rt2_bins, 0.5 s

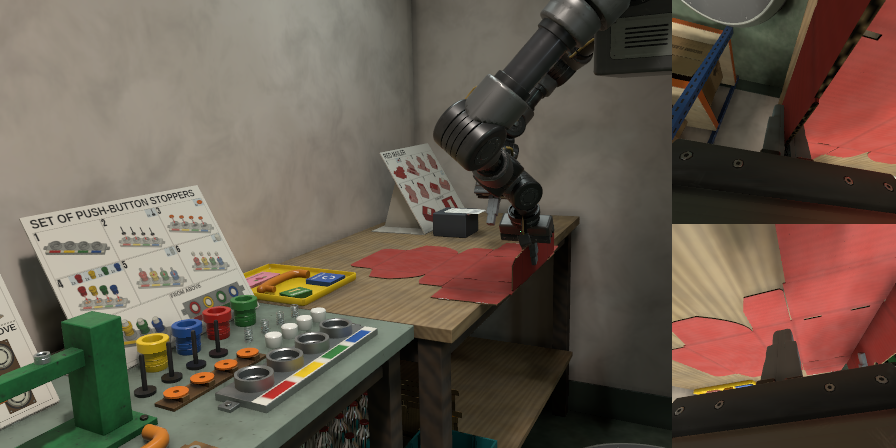R 458 -247 825, 1 50 -87, -100 1 0, 0. L 290 -16 783, 0 -50 -87, 100 -1 1, 3. Base. Camera -69 1464 1160, 51 -84 -18, -86 -51 -5

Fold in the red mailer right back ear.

0 149 110 85 145 129 128 255 121 127 119 128 81 128 255 128 128 128
